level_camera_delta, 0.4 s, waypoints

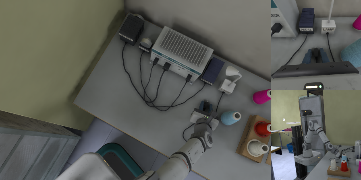R 323 1103 175, 31 61 73, 93 -2 -37, 30. Base. Camera 1120, 0 98 22, 100 0 0

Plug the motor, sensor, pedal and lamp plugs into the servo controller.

R500500500500501500470 B500500500
